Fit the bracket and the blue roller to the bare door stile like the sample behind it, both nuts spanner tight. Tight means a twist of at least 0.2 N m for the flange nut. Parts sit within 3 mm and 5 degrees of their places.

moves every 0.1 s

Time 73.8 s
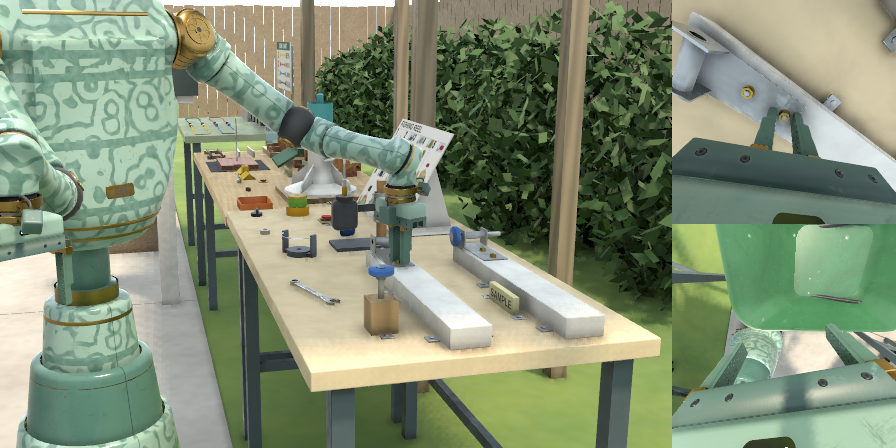C513 R393588521500600499432500426110e382560588 L532613671500600500559500419022e477546717

L499500500499447499500
L499500500500447499500
L499499500500447500500
L500499500500447500500
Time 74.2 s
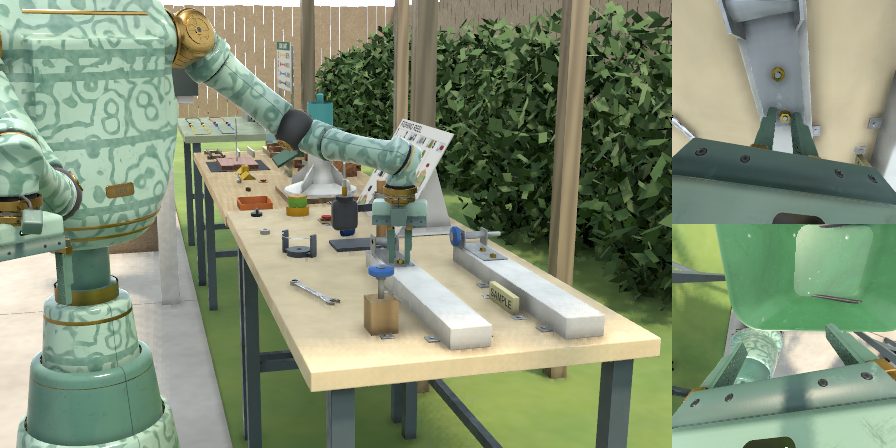C513 R392588521500600499433500426110e382560588 L532613671500600500600500495022e475548716

L500499500500447500500
L500500500500451499497e496506497
L499500500500469499500
L499500500500489500497
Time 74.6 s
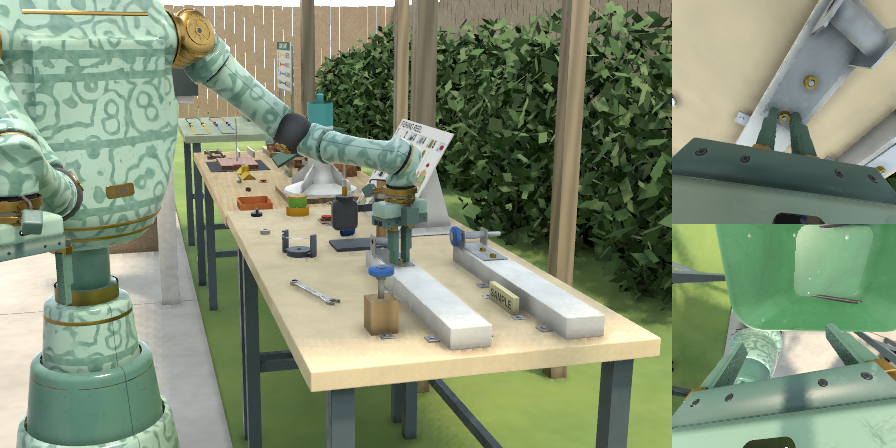C513 R392588521500600499432500426110e382560588 L531613671500600500582500557019e474550715

L500499501500498500497
L500499500500500500497
L500499500500501500497
L499500500500504500497
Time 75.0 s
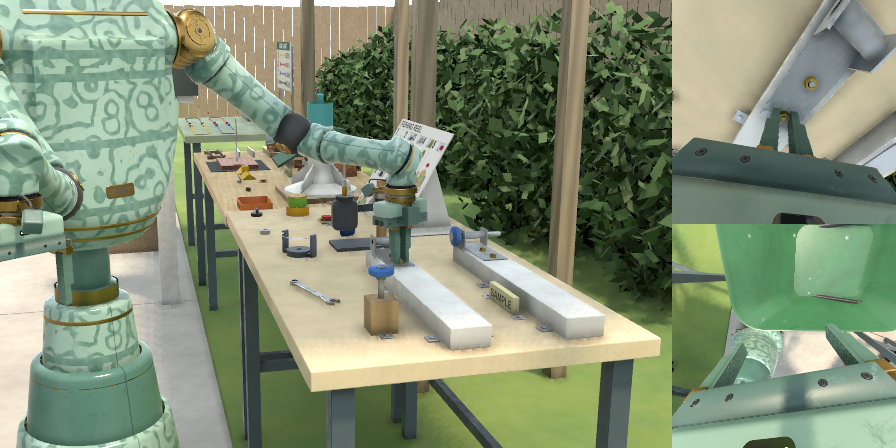C513 R393588521500600499432500426110e382560588 L532613671500600500581500558013e474549715

L499500500500522500500
L499500500500543501497
L499500500500553501500
L499500500500554501500
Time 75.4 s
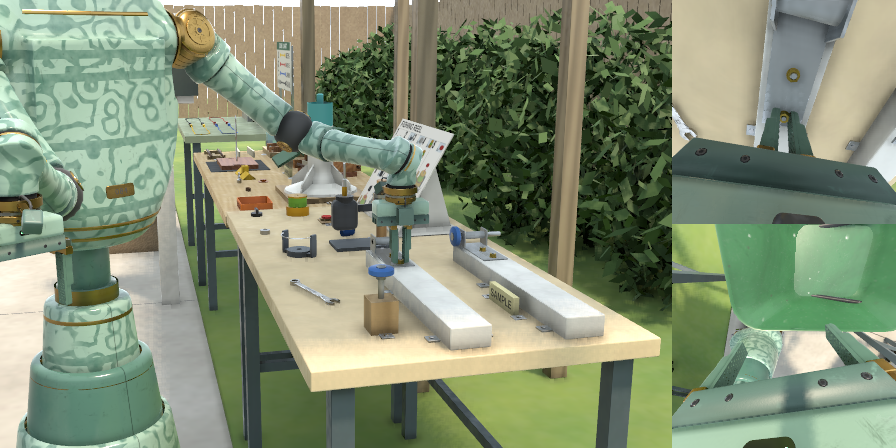C513 R393588521500600499432500426110e382560588 L532613671500600500599500510013e475548716

L499500499500554501500
L499500499501555501500
L499500500501555501500
L498500500500554501500
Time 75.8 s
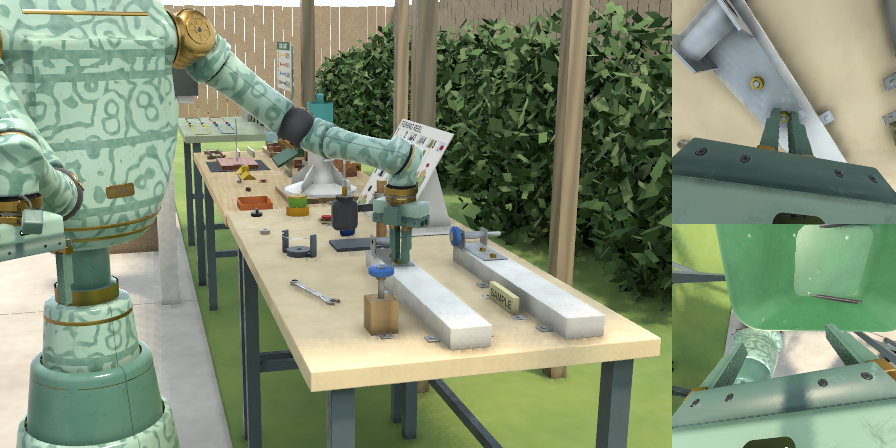C513 R393588521500600499432500426110e382560588 L532613671500600500582500443013e477546717

L498500500500554501500e500499501
L498500500500554501500
L498500500500555501500
L498500500501555501500
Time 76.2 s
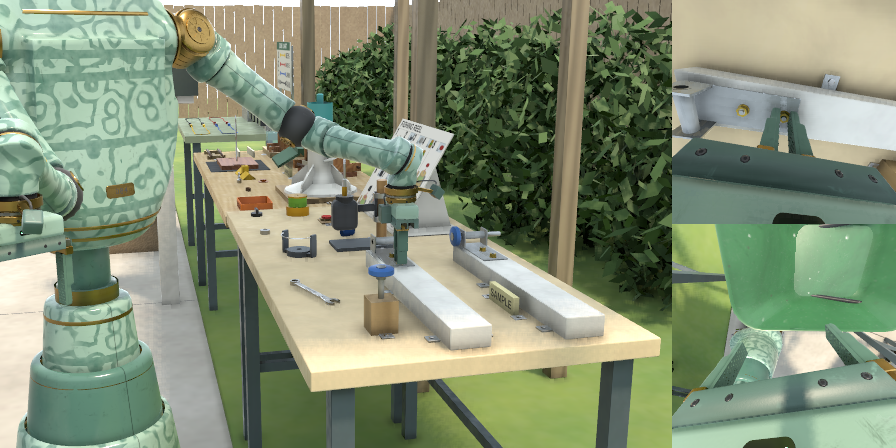C513 R393588521500600499432500426110e382560588 L532613671500600500517500401013e477545717

L498500500501554501500
L498500500500554501500
L498500500500554501500
L498500500501551501500
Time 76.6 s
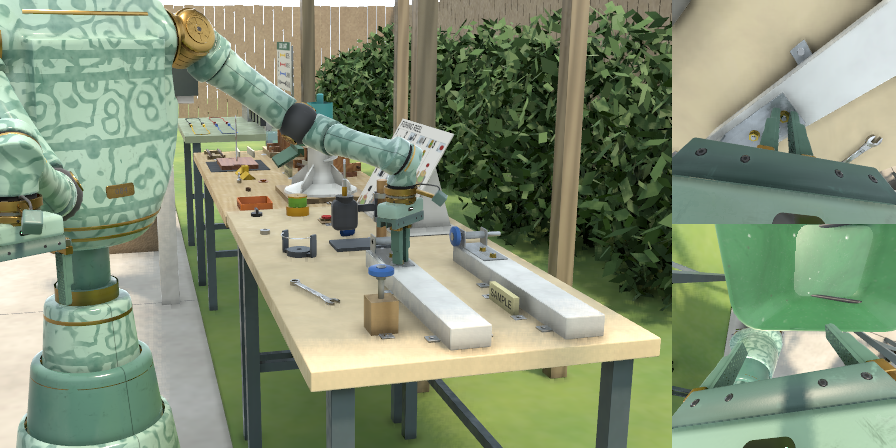C513 R393588521500600499432500426110e382560588 L532613671501600500433500426013e478544718

L498500500501533501500
L499500500500512501507
L499500500499502500500
hold
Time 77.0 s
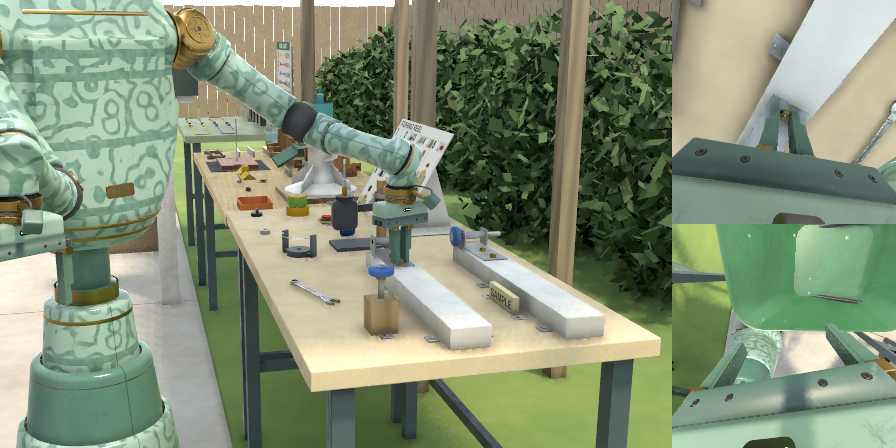C513 R393588521500600499433500426110e382560588 L532613671500600501415500448014e478544718

hold
hold
L499500499500500500510
L499500499500500500508
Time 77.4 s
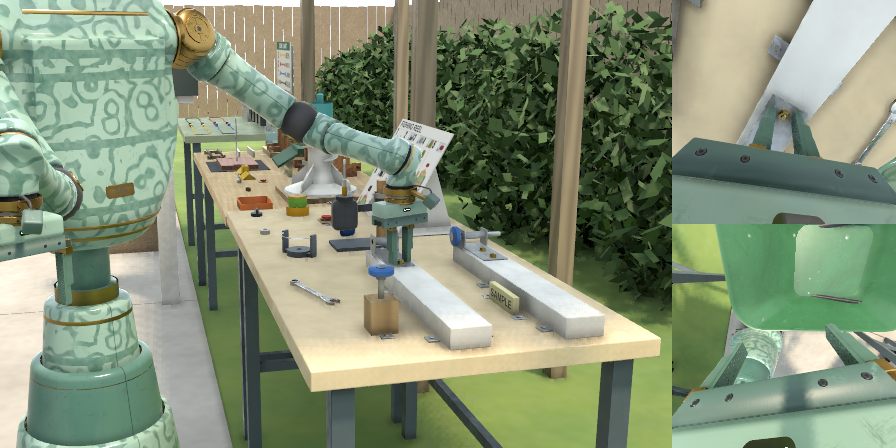C513 R393588521500600499432500426110e382560588 L532613671500600500414500448024e478544718

hold
hold
hold
hold
L497488499
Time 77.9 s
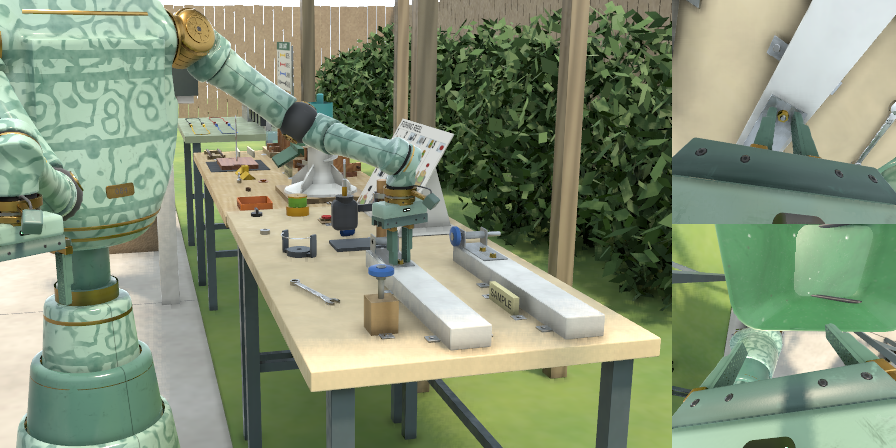C513 R393588521500600499432500426110e382560588 L532613671500600500414500448022e478544718

L491477497e500495509
L472477489
L453485481
L442494477500499501500
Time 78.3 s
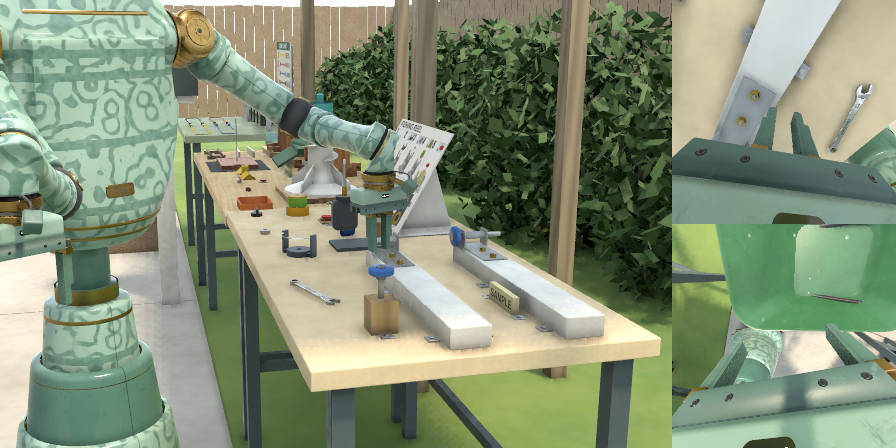C513 R392588521500600499432500426110e382560588 L518604665501600500415501448022e477542724

L440501476
L441510476
L445516478
L454518483e486519493
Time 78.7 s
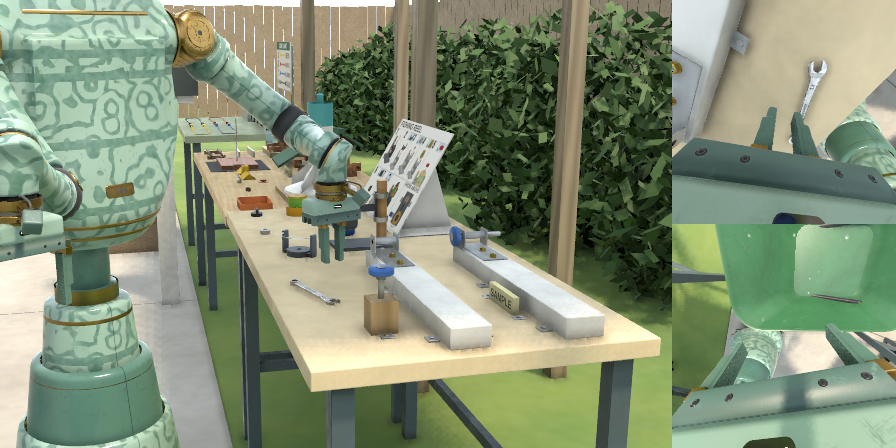C513 R392588521500600499432500426110e382560588 L494609656501600500415501447022e473546725

L466517487e486518493
L481515492
L493512497
L498507500
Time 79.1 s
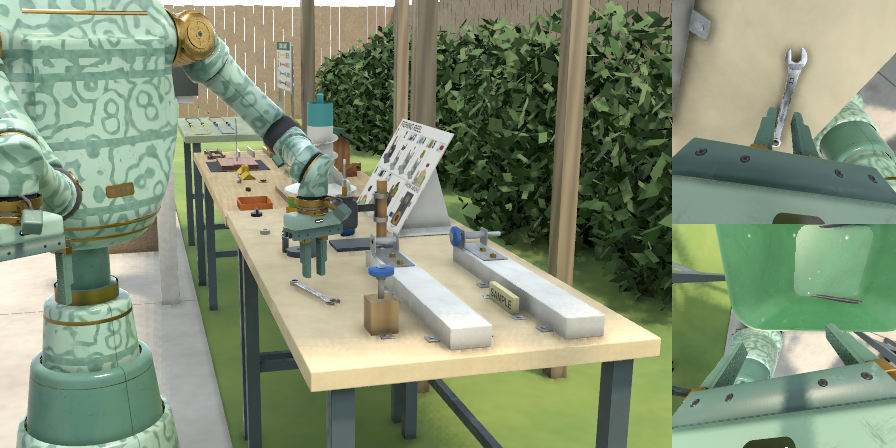C513 R393588521500600499432500426110e382560588 L487615653500600500415500447022e468551723

L499503500
hold
hold
hold
L502506497
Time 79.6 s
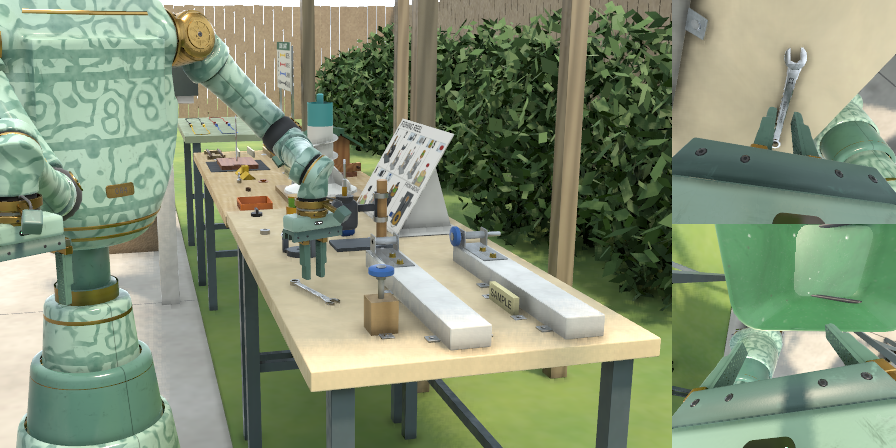C513 R392588521500600499432500426110e382560588 L487615653500600500415500447022e468552723

L504513493499499500500
L505516492
L505516493
L503513496
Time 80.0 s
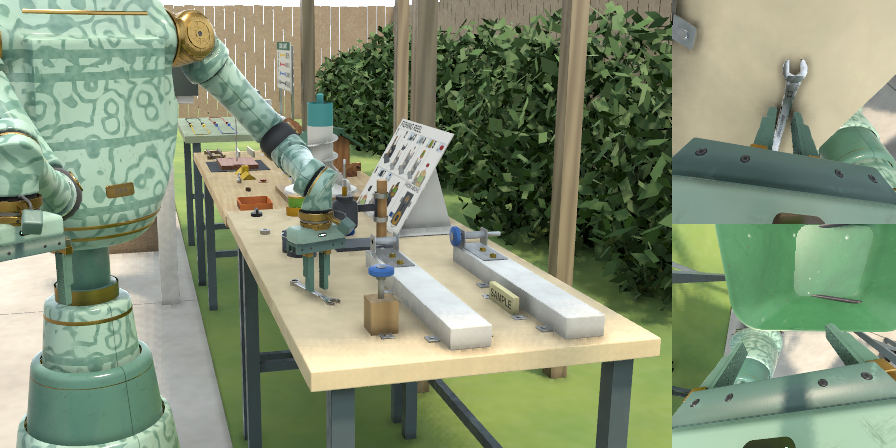C513 R392588521500600499432500426110e382560588 L489621650500600500416500446022e467555719

L500510498
L500506500
hold
L500503500500500500478
